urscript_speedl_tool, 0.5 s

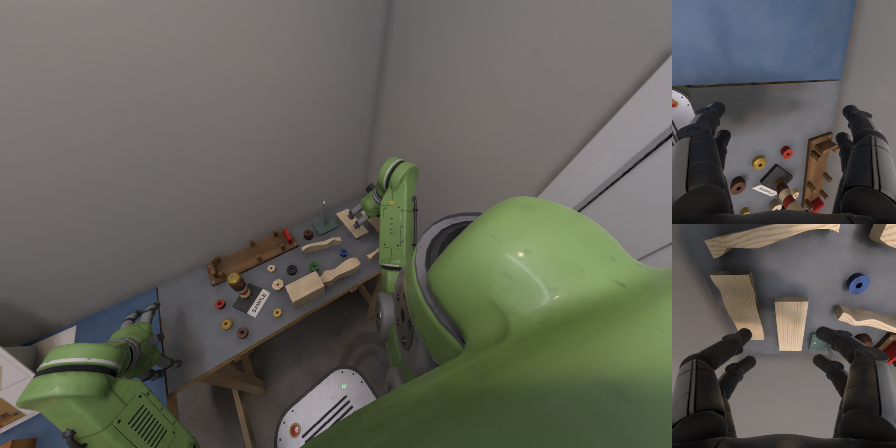R 102 562 506, -17 92 35, -85 4 -52, 71, tips 18 -43 147, 18 43 146, -18 43 146, -18 -43 146. L -419 577 130, -31 87 38, -44 -48 76, 126, tips 18 74 147, 18 -74 147, -18 -74 147, -18 74 147. Base. Camera 672, 0 77 64, 100 0 0

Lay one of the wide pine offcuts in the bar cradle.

speedl(in_tool([-0.014, -0.096, 0.069, 0.13, 0.00, -0.06]), a=5) # right
rq_move(123) # right
set_thumb([0.000, 0.005, 0.000]) # right
set_index([0.000, -0.003, 0.000]) # right
set_middle([0.000, -0.003, 0.000]) # right
set_ring([0.000, 0.003, 0.000]) # right
speedl(in_tool([0.000, 0.000, 0.000, 0.00, 0.00, 0.00]), a=5) # left
rq_move(0) # left
set_thumb([0.000, 0.000, 0.000]) # left
set_index([0.000, 0.000, 0.000]) # left
set_middle([0.000, 0.000, 0.000]) # left
set_ring([0.000, 0.000, 0.000]) # left
set_base([0.000, 0.000, 0.000])
